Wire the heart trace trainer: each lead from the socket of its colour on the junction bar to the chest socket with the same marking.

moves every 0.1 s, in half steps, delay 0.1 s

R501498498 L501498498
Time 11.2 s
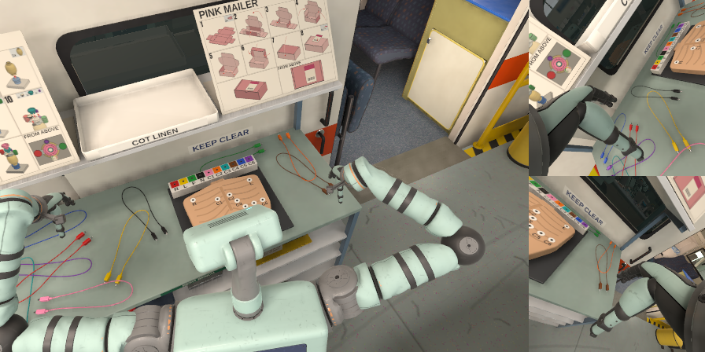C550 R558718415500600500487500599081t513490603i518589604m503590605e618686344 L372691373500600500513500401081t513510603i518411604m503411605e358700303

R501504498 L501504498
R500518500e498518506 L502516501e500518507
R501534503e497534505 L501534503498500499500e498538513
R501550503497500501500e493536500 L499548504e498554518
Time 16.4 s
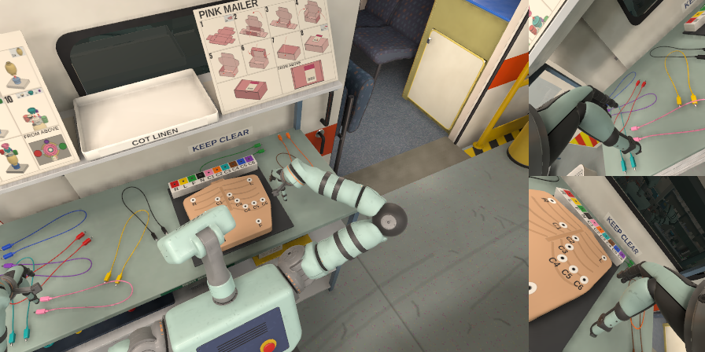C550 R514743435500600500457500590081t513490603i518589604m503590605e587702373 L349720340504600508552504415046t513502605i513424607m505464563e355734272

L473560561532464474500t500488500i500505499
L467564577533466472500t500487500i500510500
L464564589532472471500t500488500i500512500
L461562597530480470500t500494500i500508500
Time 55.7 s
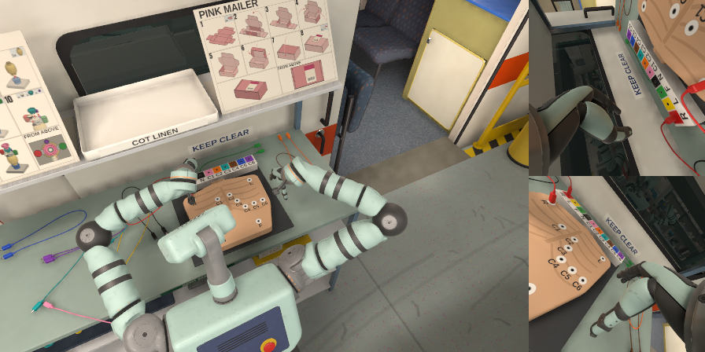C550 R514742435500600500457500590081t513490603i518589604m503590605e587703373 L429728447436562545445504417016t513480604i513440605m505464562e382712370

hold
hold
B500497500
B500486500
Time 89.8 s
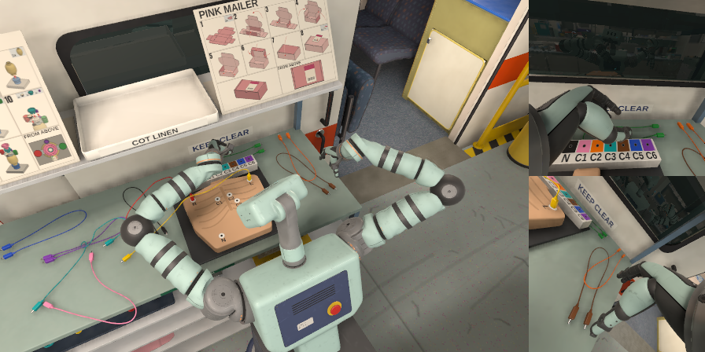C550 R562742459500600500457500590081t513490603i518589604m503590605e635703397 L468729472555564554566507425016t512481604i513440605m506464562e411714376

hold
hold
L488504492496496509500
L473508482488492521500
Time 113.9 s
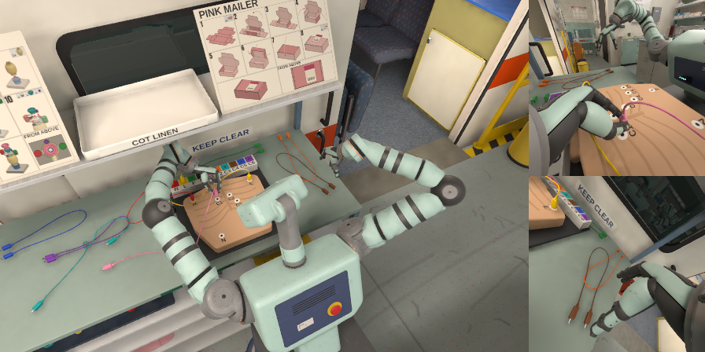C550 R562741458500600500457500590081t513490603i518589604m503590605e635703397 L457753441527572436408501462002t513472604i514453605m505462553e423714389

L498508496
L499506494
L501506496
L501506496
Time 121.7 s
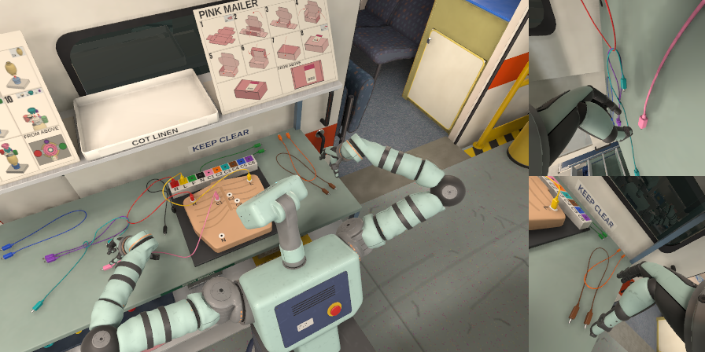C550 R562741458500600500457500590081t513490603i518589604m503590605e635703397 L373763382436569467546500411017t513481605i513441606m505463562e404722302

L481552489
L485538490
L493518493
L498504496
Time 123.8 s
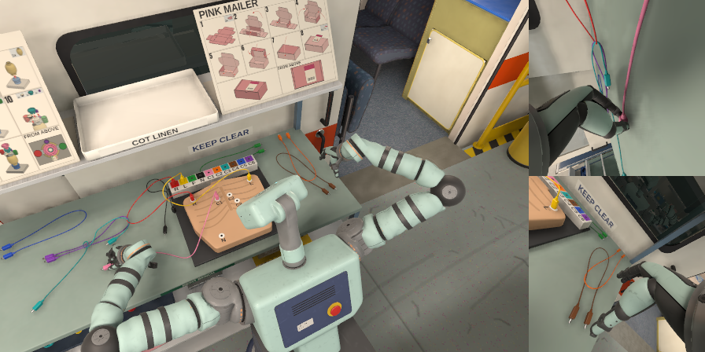C550 R562741458500600500457500590081t513490603i518589604m503590605e635703397 L369774380436569467546500411001t513471604i514452606m505463558e404722302

L503494499
L502474501501500498500e498506496
L502446504505500496500t504477490i503523489m500500498
L507414512512498493500
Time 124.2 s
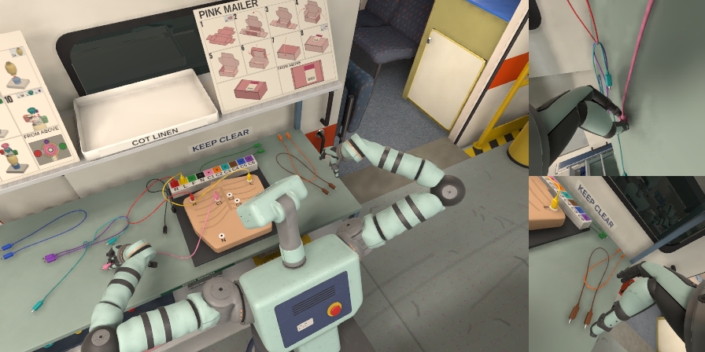C550 R562741458500600500457500590081t513490603i518589604m503590605e635703397 L369772380436570467546500411001t512471604i515452606m505463555e404723301

L512392522519498489500
L524390540529496481500m500499498
L534402557536494476500
L546424572538494472500
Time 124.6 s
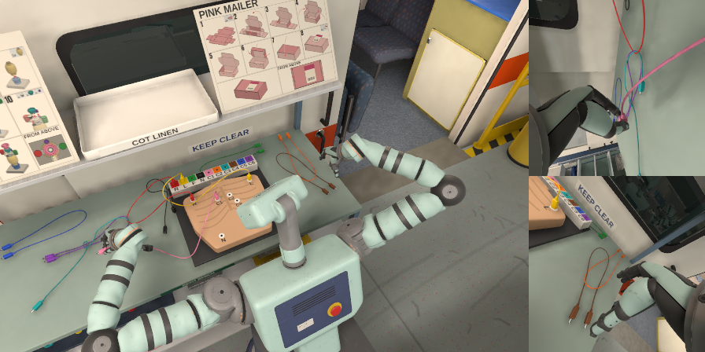C550 R562741458500600500457500590081t513490603i518589604m503590605e635703397 L372751386444580477548509413001t513471604i514452606m505463554e404722301

L556446581539494471500
L563464586539492471500
L568478589535492473500
L569488590531494472500
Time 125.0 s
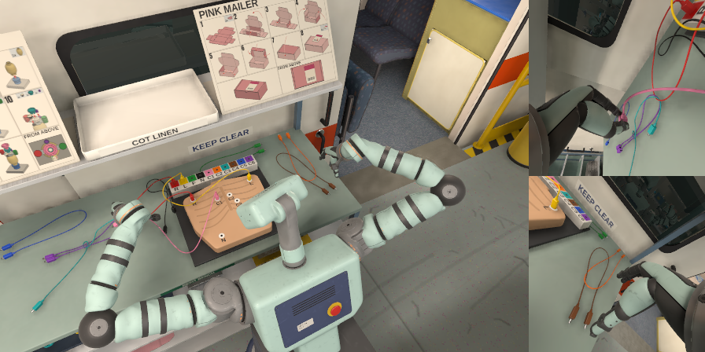C550 R562741458500600500457500590081t513490603i518589604m503590605e635703397 L384739404464593500556522420002t513471604i514452606m505462553e400720314

L571494589529494471500e491488578
L573496588528494473500e497484580
L574494586525494474500t505477490
L576496585523494472500
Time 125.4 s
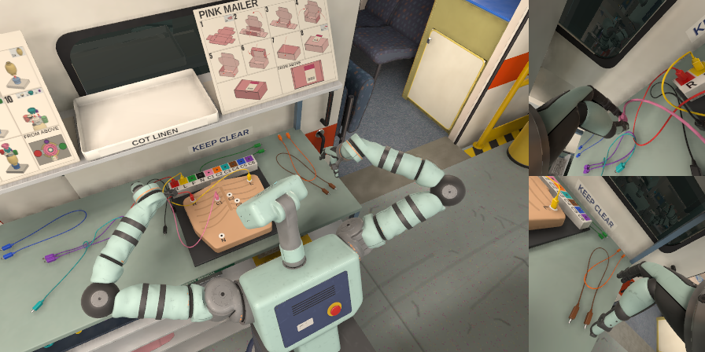C550 R562741458500600500457500590081t513490603i518589604m503590605e635703397 L400738425483597519565525428002t513471604i514452606m505462553e398717331

L576498585523492472500
L578500584523492472500
L579502583523492470500
L578504581522492467500
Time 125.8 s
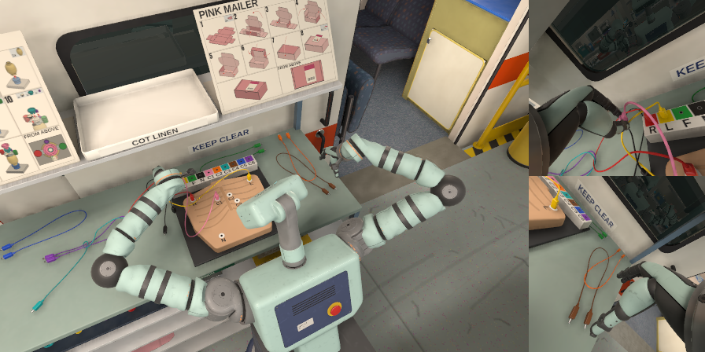C550 R562741458500600500457500590081t513490603i518589604m503590605e635703397 L417738445502594535574522437002t514471604i514452606m505462553e399716349

L579506580523492465500
L579514575523490462500e526512576
L578524567524490461500e526518566
L560542547520492467500
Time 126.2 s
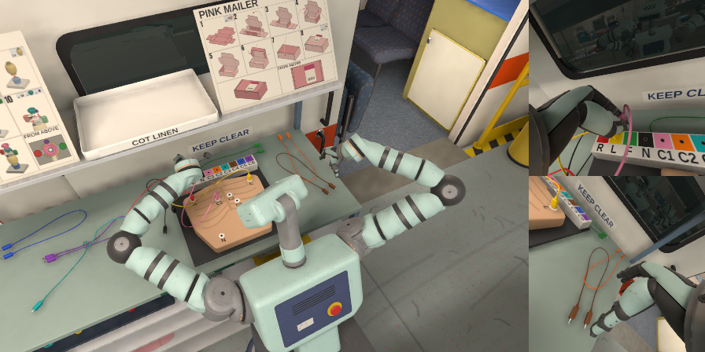C550 R562741458500600500457500590081t513490603i518589604m503590605e635703397 L436740464523584550583510445002t514471604i514452606m505462553e404717366

L537558527513494477500
L518548512507496486500t501477490
L506528502
L501510496
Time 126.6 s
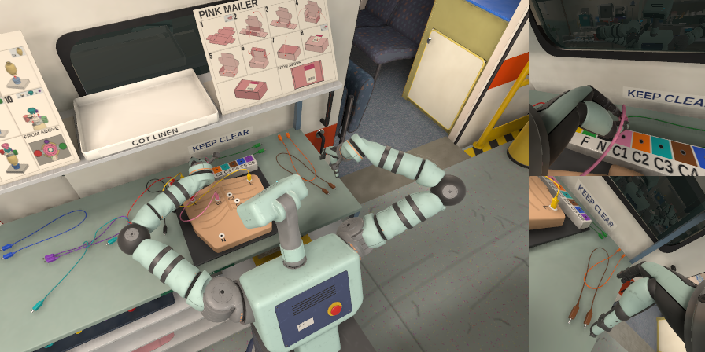C550 R562741458500600500457500590081t513490603i518589604m503590605e635703397 L445750472535573559587500450002t514471604i514452606m505462552e406723374

L499502497
hold
hold
L499496497
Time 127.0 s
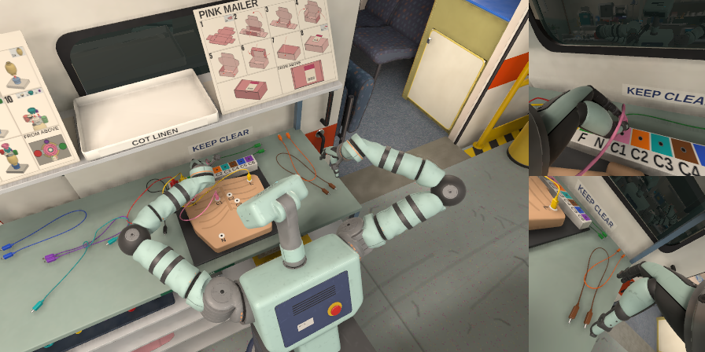C550 R562741458500600500457500590081t513490603i518589604m503590605e635703397 L446752472535572560586500450002t513471604i514451606m505462553e406724374

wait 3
L499496497
hold
hold
L499502497
L501508496499500502500
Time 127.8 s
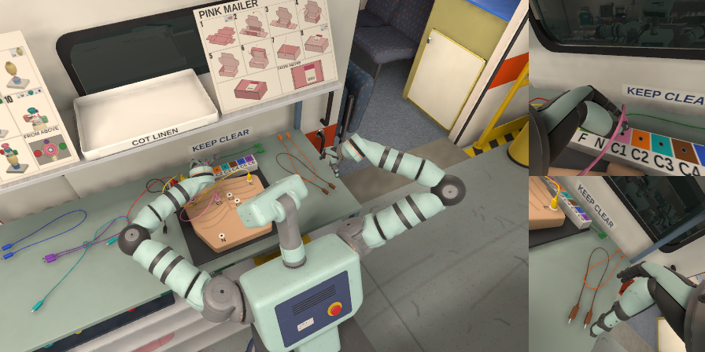C550 R562741458500600500457500590081t513490603i518589604m503590605e635703397 L446752472535572560586500450002t512471604i514451606m505462553e406724374

L501508496
L499506497
L499506497
L499506497
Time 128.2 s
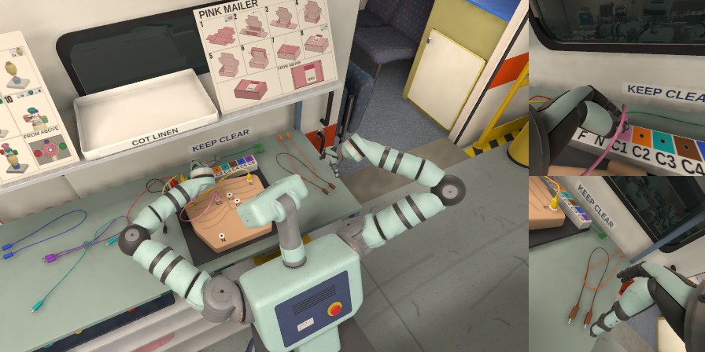C550 R562741458500600500457500590081t513490603i518589604m503590605e635703397 L446754472534573559586500450002t512471604i514451606m505462552e406725374

L499508497
L501506498
L501502498
hold
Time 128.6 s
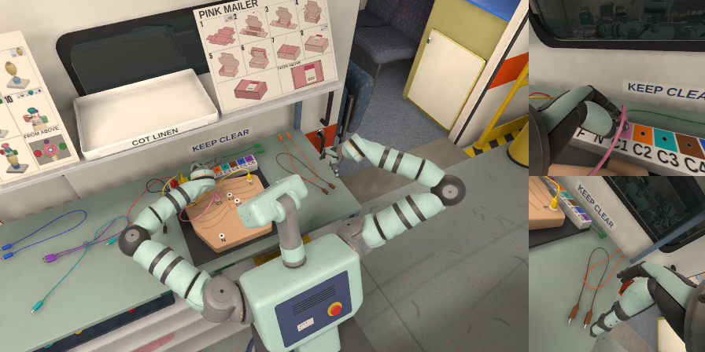C550 R562741458500600500457500590081t513490603i518589604m503590605e635703397 L445756472534573559586500450001t512470604i514451606m505462552e406726374

hold
L499498497
hold
Lt506470485i506531482
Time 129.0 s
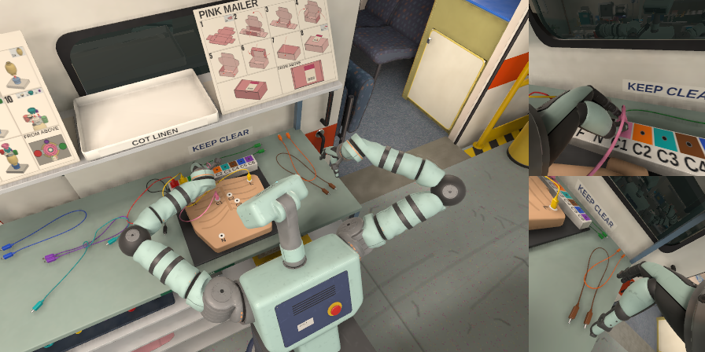C550 R562741458500600500457500590081t513490603i518589604m503590605e635703397 L445757472534573559586500450001t511470604i514451606m505462552e406726375

L500498500t508462477i508537474
L500500500i508538473
L501502498t508461476
L499506497
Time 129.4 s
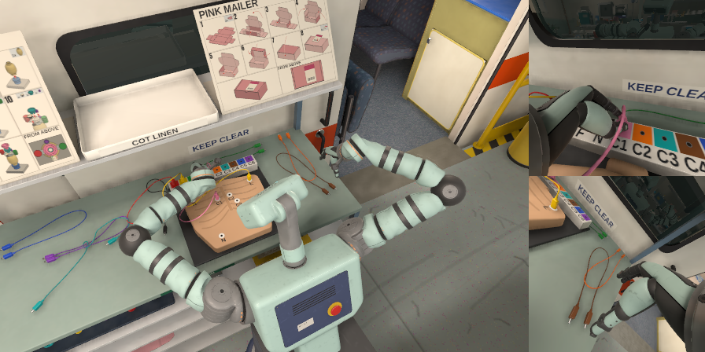C550 R562741458500600500457500590081t513490603i518589604m503590605e635703397 L446757472534573559586500450001t511470604i514452605m505462552e406727375

L499508497
L501510498
L502510497
L502512497498500499500
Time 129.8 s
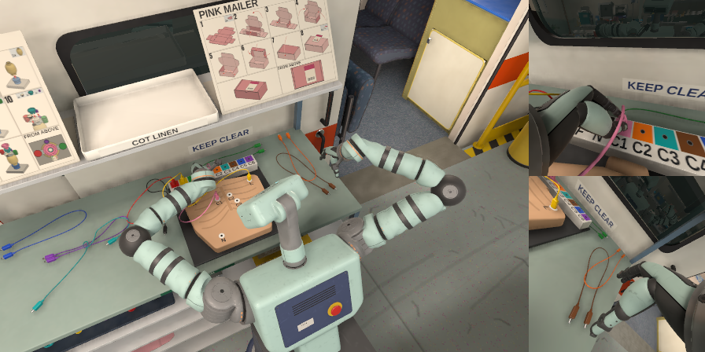C550 R562741458500600500457500590081t513490603i518589604m503590605e635703397 L446758472534573559586500450000t510470604i514452606m505462552e406727375

hold
Lt509463476i508538473
hold
hold
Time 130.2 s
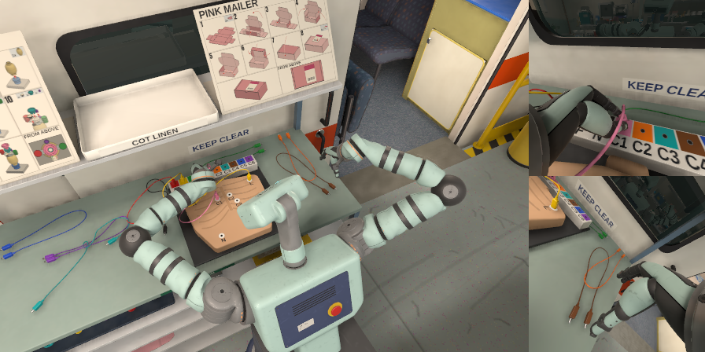C550 R562741458500600500457500590081t513490603i518589604m503590605e635703397 L446758472534573560587500450000t511469604i514451606m505462552e406728375

hold
hold
Rm500497500
Ri498500500m500480498
Ri496500500m500457483
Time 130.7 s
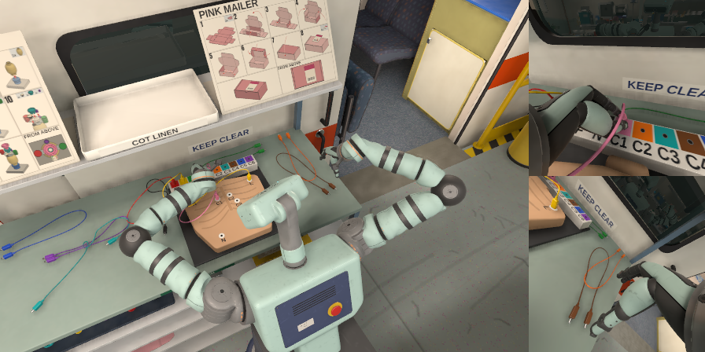C550 R562741458500600500457500590081t513490603i518589604m503589605e635703397 L446758472534573559587500450000t512469603i514451606m505462552e406728375

Ri495500500m502452463
Rm502468462
Rm502487475
hold
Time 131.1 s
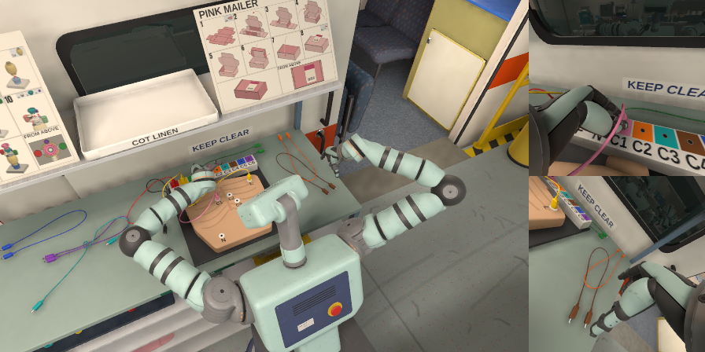C550 R562741458500600500457500590061t513490603i513588604m505539574e635703397 L446758472534573559587500450000t512469603i514451606m505462552e406728375

Rm500499495 Lt508464478
Rt500501501i500498501 Lt507468482i507535478
R500498500497506508500t500507501i500493501e504510512 L501502498t503486495i502516494
R498498503493514514500t500511501i500488501e509522518 L501496498t499500500i500499500
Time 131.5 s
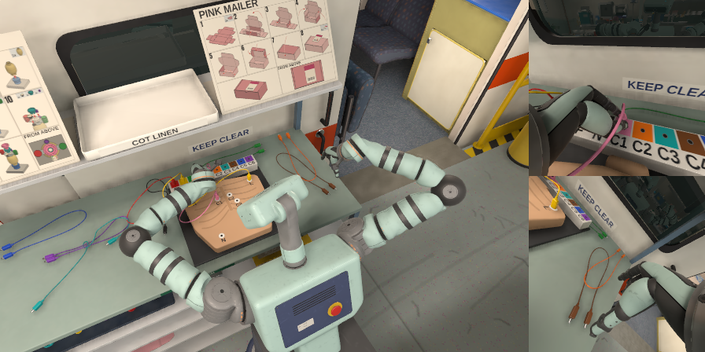C550 R562741458500600500457500590060t513490603i513587605m505537563e635703397 L446758472534573559587500450000t513469604i514451606m505462552e406728375

R497498508488522525500t500512501i500488500 L502496497t500501500
R498498511484530535500i500490500 L502494497t500501500i499498500
R497496512480534537500t500507500i500490500 L495482487t501502499i500499499
R497496512480536537500t500504498i500489500 L486468474t501504499i500497499e493482478
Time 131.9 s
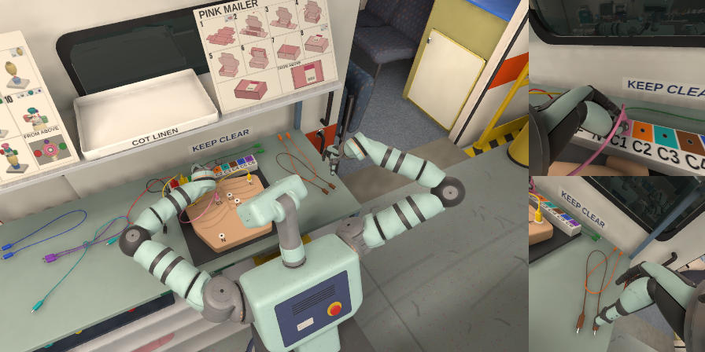C550 R561741460481598493472502596040t513502606i513573605m505537563e637706398 L446758472535573559586499450004t512471604i514448606m505462552e406728375

R495498514480536537500t500507499i500489500 L477440458t501509500i500492499m500499503e486466457
R496498517477534538500t500508500i500495500 L469412443499502502500i499492500m500502506
R494500520475534536500t500510500i500495500 L460404434496506502500t500506501i499495500m500501506
R493500522474534535500t500510500 L453410427494510506500i499499500m500500505
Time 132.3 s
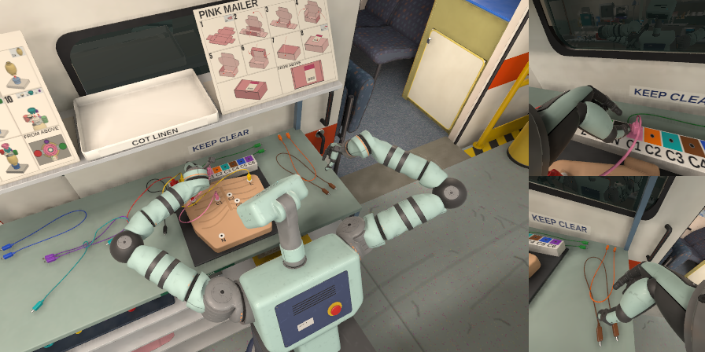C550 R559741464447584485499517599026t513510605i513562606m505537562e639708398 L440743462535574558586500449015t513479604i514440605m505463556e401719361

R492502523474534535500t500509499i501487497m500500499 L442432415492514509500m500500505
R492500526475534534500t499500500i500499500m501500500 L434458405490516508500
R492500526473534533500t500502500m500500501 L428478399490514508500i500501500m500500501
R492502526470534533500m500500501e498514528 L428490396490514508500m500500501
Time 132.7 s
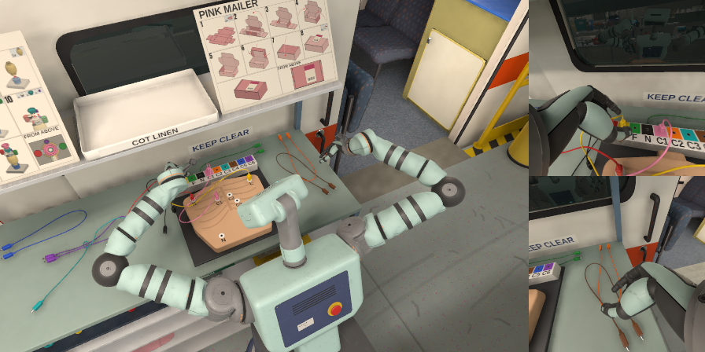C550 R556741470424563487516539591015t513518604i513555605m506537562e639709402 L427731443536579550580501441016t513481604i513440605m505463562e397717338

R491502528469534532500t500502500 L430496397491514506500
R492502530469534532500 L428498396491512506500
R492502530470534530500 L428498396491510506500
R492504530468534529500 L429498394491512506500
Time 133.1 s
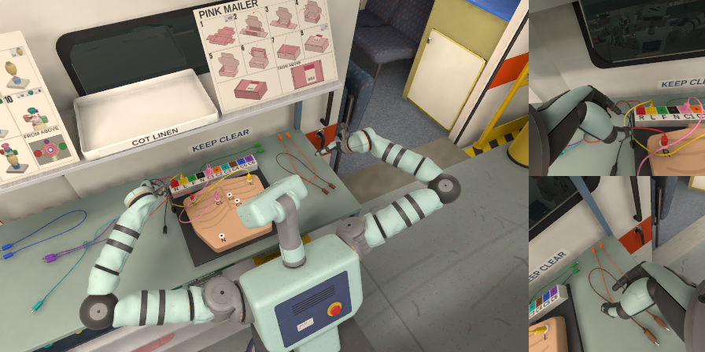C550 R554741476410543494524561576016t513519605i513559606m505537563e638711405 L414731423536582543575502434016t513481604i513441605m505463562e399719319

R490504532465534530500 L429498394493514507500
R489506534465532530500 L428498396490514508500e528520430
R488506533467532528500 L434498408489514509500
R489506534465532527500 L444500422489516509500
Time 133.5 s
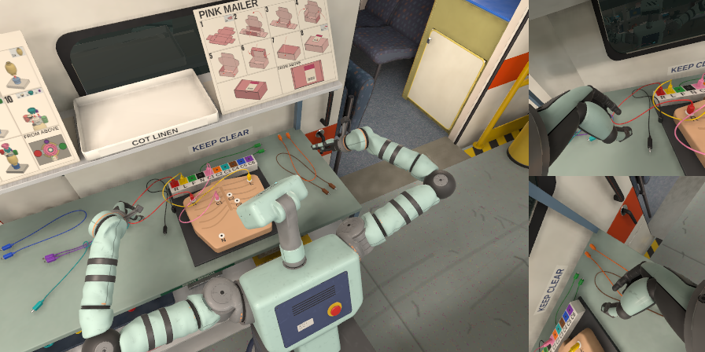C550 R551742484403522510524583550016t513519605i513559606m505537563e637713412 L398731400536586535568502427016t513481604i513441605m505463562e406722299

R489506534464532529500 L462500445490514508500
R488508535462534528500 L478498468492508504500
R488508535462532525500 L491498484496504502500
R487506534463532526500
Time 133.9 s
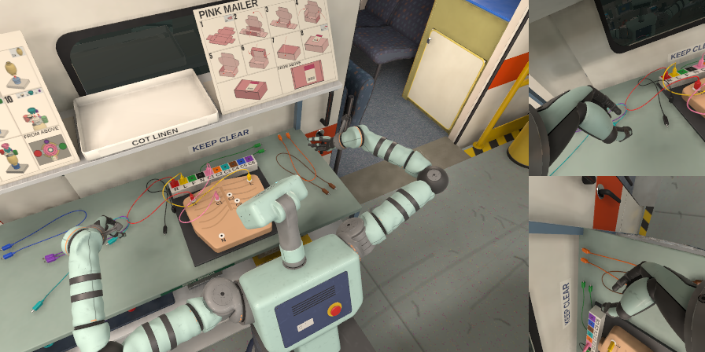C550 R548744494406506532512598516016t513519605i513559606m505537563e635718421 L389731387534590526561500421016t513481604i513441605m505463562e409724293

R488508533462532525500
R488508533462532525500
R488508533462532525500
R485508533460532524500
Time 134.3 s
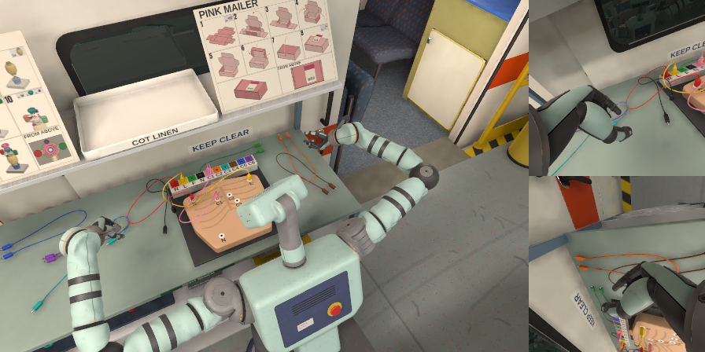C550 R545745501414502550496599489016t513519605i513559606m505537563e633722427 L389731387534590526561500420016t513481604i513441605m505463562e409724293

R485508533460532524500
R486506532460532524500
R487504530458532523500
R485502529459532521500
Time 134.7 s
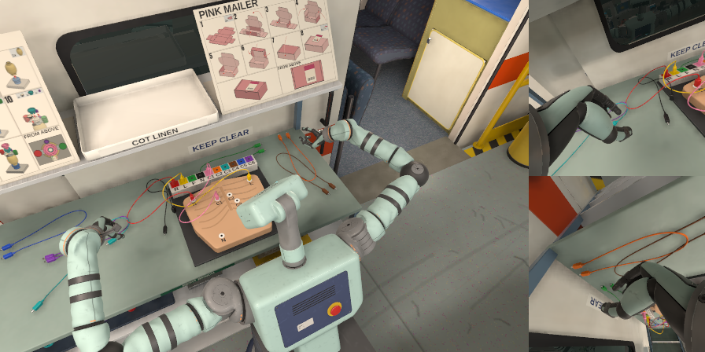C550 R542748510427506569473589463016t513519605i513559606m505537563e629729435 L389731387534591526561500420016t513481604i513441605m505463562e409724293

R484500528459530521500
R485498526459530521500
R486498524458532520500
R486498524458532520500
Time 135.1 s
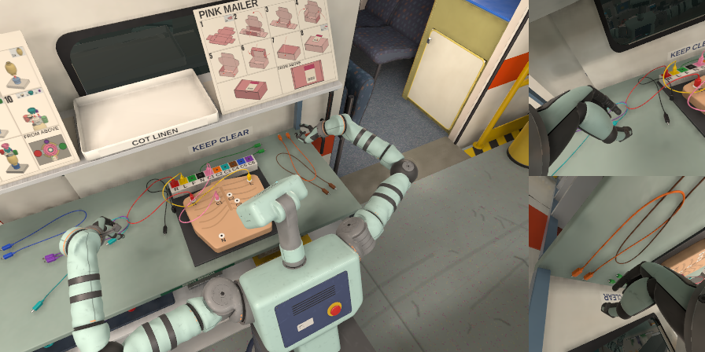C550 R539749517443519580450568447016t513519605i513559606m505537563e623733441 L389731387534591526561500420016t513481604i513441605m505463562e409724293

R487500523459532521500
R485502522461534519500
R487504520459534518500
R489508517459534518500
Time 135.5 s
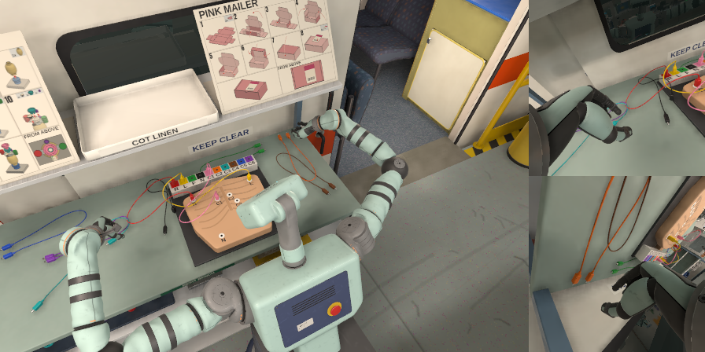C550 R536750523459538583428542445016t513519605i513559606m505537563e617735447 L389731387534591526561500420016t513481604i513441605m505463562e409724293

R488512514461534519500
R488518514461532519500
R490528515464530517500
R490538515470526516500 L501496498
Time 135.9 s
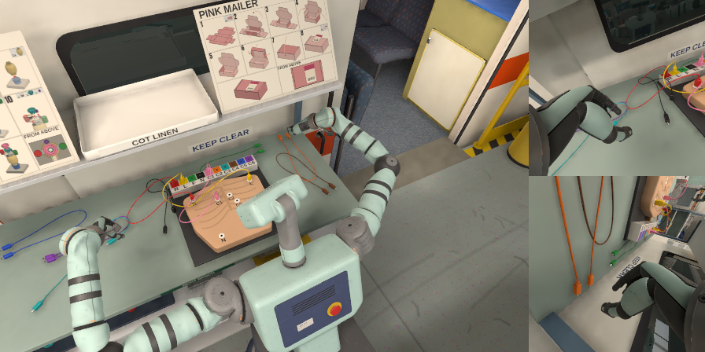C550 R534754526472559576411514457016t513519605i513559606m505537563e612737450 L389731387534590526561500420016t513481604i513441605m505463562e409724293

R492536512479518510500
R497526508489510505500
R499512504
hold
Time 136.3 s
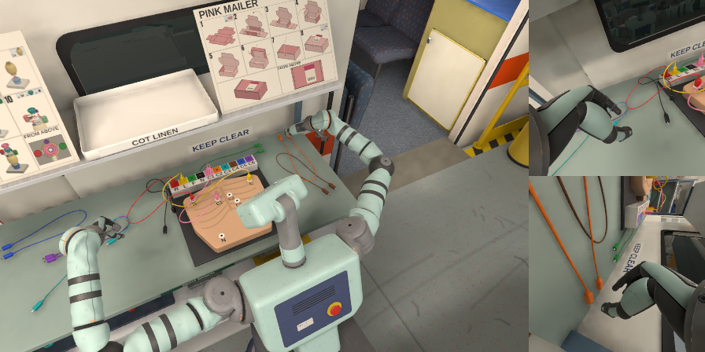C550 R532762529478569569405500469016t513519605i513559606m505537563e609740452 L389731387534590526561500420016t513481604i513441605m505463562e409724293

R501498498500500500500
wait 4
R502496497
hold
R503496499 L503498499
hold
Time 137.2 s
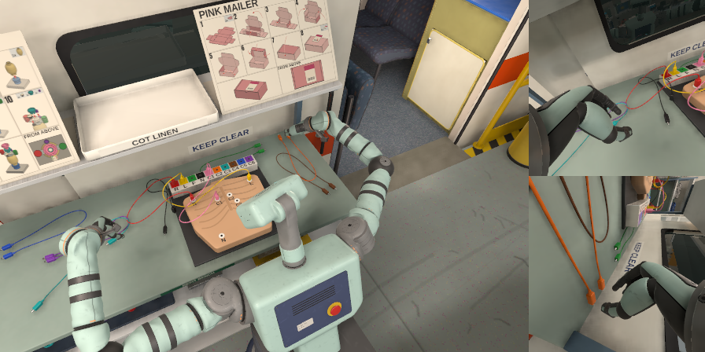C550 R532763529478569568405500469016t513519605i513559606m505537563e609740453 L389731387534590526561500420016t513481604i513441605m505463562e409724293

hold
R498528511
R494556523 L502496497
R493550522
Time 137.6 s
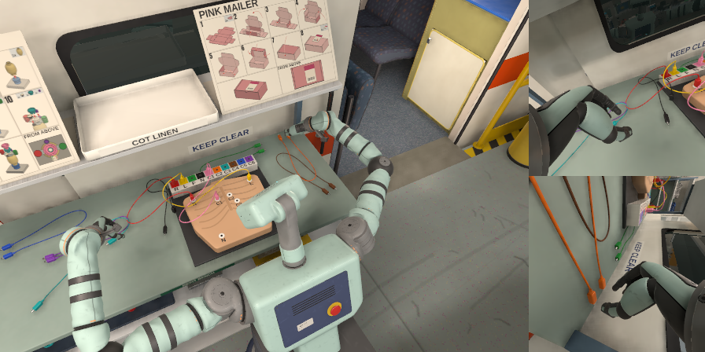C550 R532765531478569569405500469016t513519605i513559606m505537563e608742453 L389731387534590526561500420016t513481604i513441605m505463562e409724293

R497528512
R499510502
R501500498
hold
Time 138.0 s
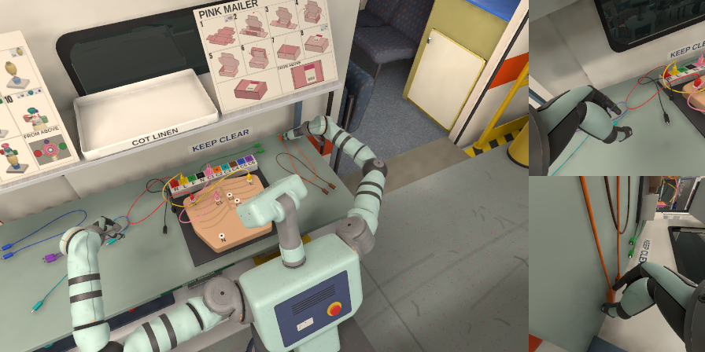C550 R530774534478569568405500469016t513519605i513559606m505537563e605746455 L389731387534590526561500420016t513481604i513441605m505463562e409724293

hold
Rt500503500i500496500
Rt500506500i500494500
Ri500494500
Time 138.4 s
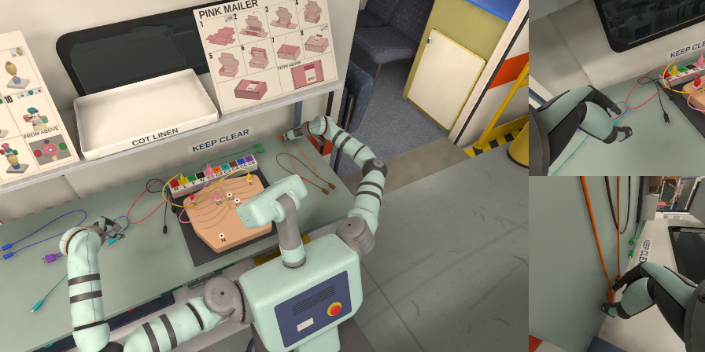C550 R530774534478569568405500469014t513520605i513557606m505537563e605746455 L389731387534590526561500420016t513481604i513441605m505463562e409724293

Rt500505500i500494500
Rt500504500i500494500
Rt500505500i501493500
Rt500505500i501493500
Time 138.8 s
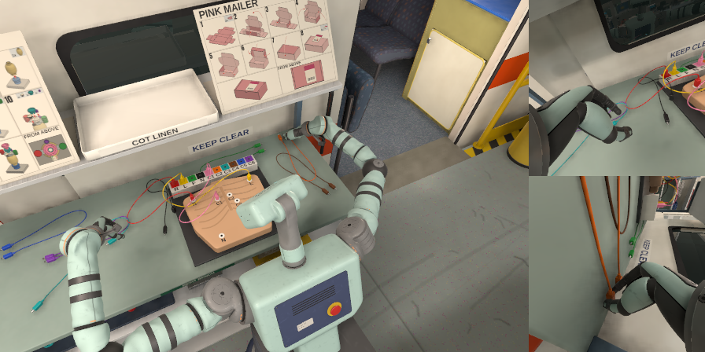C550 R531774534478569568405500469005t513526605i513550606m505537563e605746455 L389731387534590526561500420016t513481604i513441605m505463562e409724293

Rt500504499i501494498
Rt501512496i502486494m500500498
Rt502520492i504480490m500500497
Rt501514495i502487495
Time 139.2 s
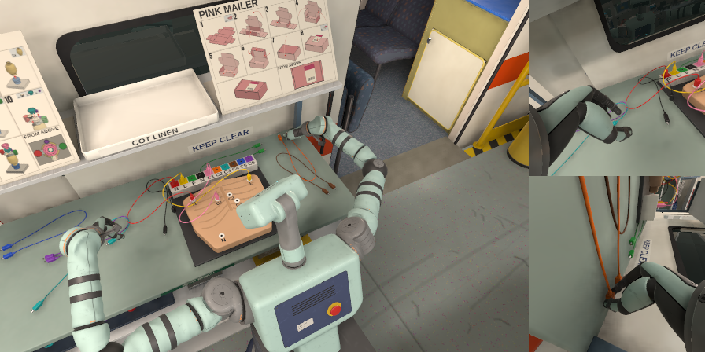C550 R531774534478569568405500469003t513527605i513547606m505537562e605746455 L389731387534590526561500420016t513481604i513441605m505463562e409724293

Rt501511496i502491496m500500497
Rm500500497
Ri502490496
Rt501510497m500500497
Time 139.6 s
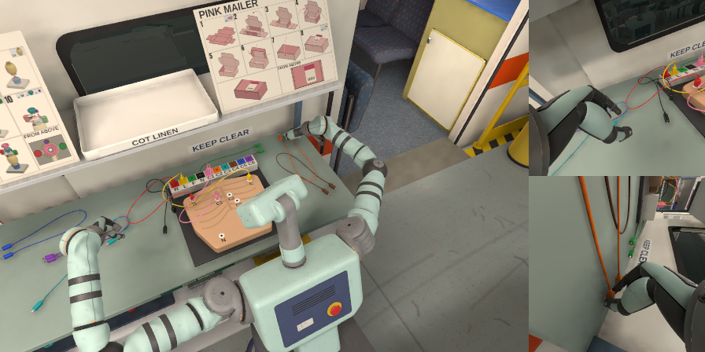C550 R531774534478569568405500469002t513528604i514548605m505537558e605746455 L389731387534590526561500420016t513481604i513441605m505463562e409724293

R501494496t501511497i501488496
R505474489t502512496i502487495m500500497
R509448480
R509416465498500503500m500500498
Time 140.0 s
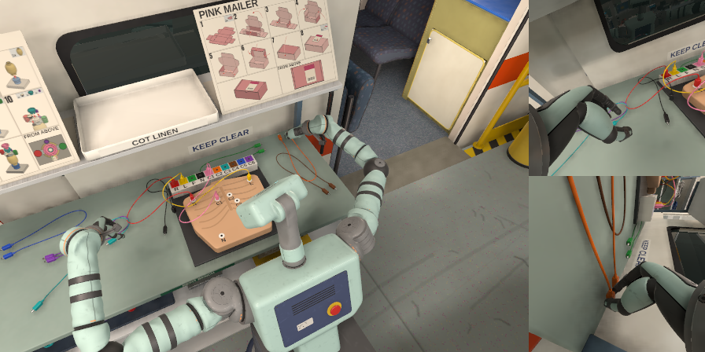C550 R531770533478569568405500469002t513527604i513548605m505537555e606745454 L389731387534590526561500420016t513481604i513441605m505463562e409724293

R506394456493498507500m500500498
R483392450483496515500t502514496i502486495m500501498
R458402448473494523500t502517494i503484493
R440426443462494528500t502519493i503481492
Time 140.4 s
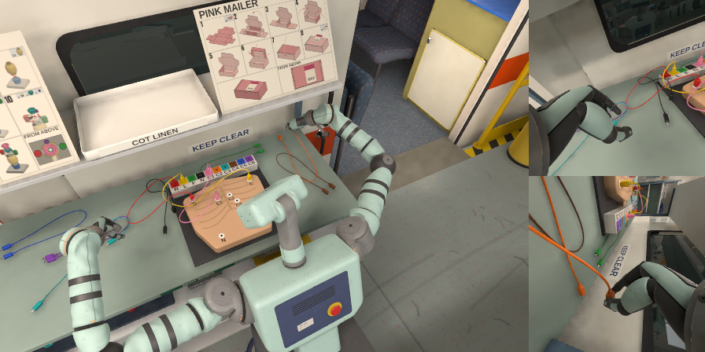C550 R529749523471573562406490468002t513528604i514548606m505537553e609736452 L389731387534590526561500420016t513481604i513441605m505463562e409724293

R428446435455494528500t502522491i501478489e469492513
R425464425453496524500t506523490i498476487
R425476418451496520500t508525488i503473485
R426484414449498514500t508526488i504474486
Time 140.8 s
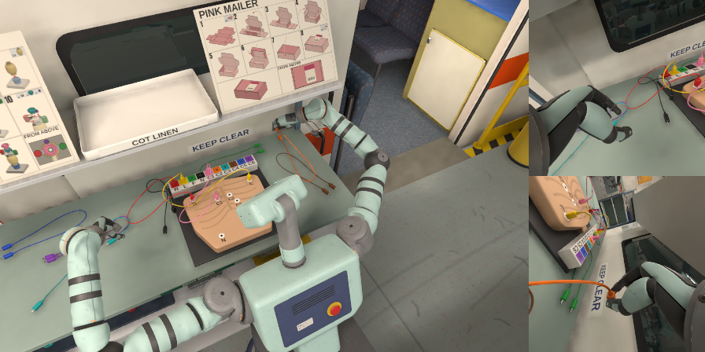C550 R510739505454584529412460475001t511529604i514548605m505538553e603734455 L389731387534590526561500420016t513481604i513441605m505463562e409725293

R425492411450498510500i505474486
R425496411450496503500
R426498409449494497500
R427496408451492491500
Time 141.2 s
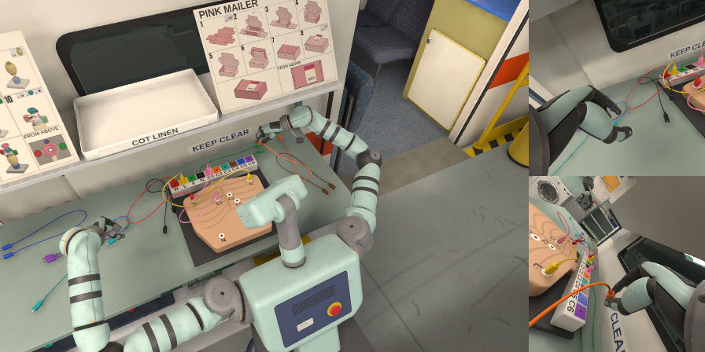C550 R496738487451587500413452489002t513528604i513548605m505538553e598735457 L389731387534591526561500420016t513481604i513441605m505463562e409725293

R427498408452488485500
R431498410456486480500
R434498415457486474500
R442500422461484469500t504523490i505477489
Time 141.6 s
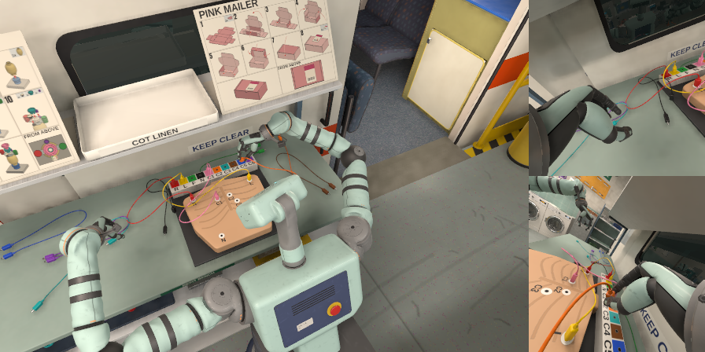C550 R480739466465587465408462497002t514528604i513547605m505538553e584733460 L389731387534591526561500420016t513481604i513441605m505463562e409725293

R446504430464484464500t503521491i504479490
R456512439466486460500t502513496i502487495 L503496499
R468522447471488461500t501512496i502488495
R481542461478490468500
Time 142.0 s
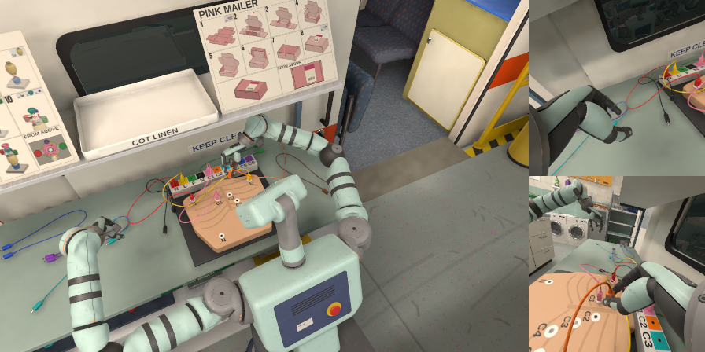C550 R469741451495579439401488493002t515528604i513548605m505538553e564729459 L389732387534590526561500420016t513481604i513441605m505463562e409725293

R492558476484494477500
R499550487492498487500
R502528497
R504510498500500500500
